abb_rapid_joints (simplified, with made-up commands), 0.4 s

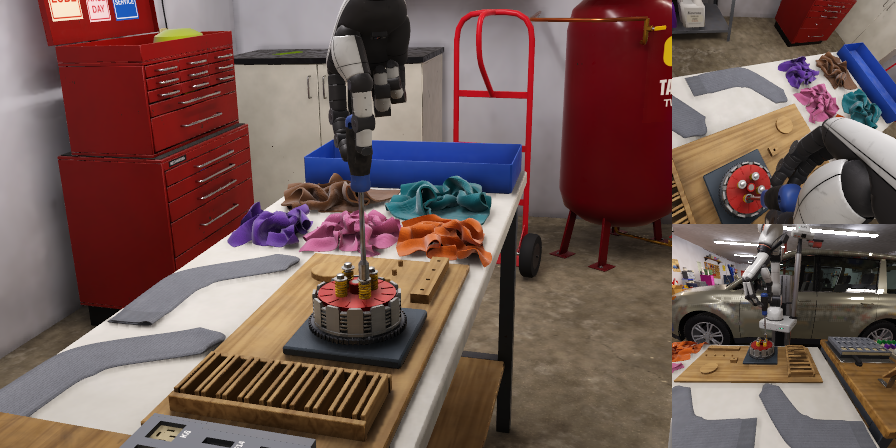R joints -18 12 81 -43 92 34, 607 154 304, -24 22 -94, 71 -62 -33, 26, tips 20 44 176, 34 91 178, 8 92 178, -14 61 80, -31 59 72. Torso joints 453. Base. Camera 11 933 506, 61 -74 -30, -78 -63 -4
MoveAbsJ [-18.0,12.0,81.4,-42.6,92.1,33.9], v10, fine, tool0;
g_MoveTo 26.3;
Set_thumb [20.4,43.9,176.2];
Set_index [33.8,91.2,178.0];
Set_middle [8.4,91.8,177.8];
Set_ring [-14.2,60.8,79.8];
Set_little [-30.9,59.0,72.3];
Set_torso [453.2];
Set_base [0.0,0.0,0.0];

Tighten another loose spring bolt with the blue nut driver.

MoveAbsJ [-20.3,17.8,73.8,-55.4,116.1,70.5], v150, fine, tool0;
g_MoveTo 11.5;
Set_thumb [22.7,61.9,170.8];
Set_index [32.9,82.4,175.9];
Set_middle [8.6,83.1,174.1];
Set_ring [-14.4,61.2,79.5];
Set_little [-30.2,58.6,72.7];
Set_base [-0.1,0.0,0.0];
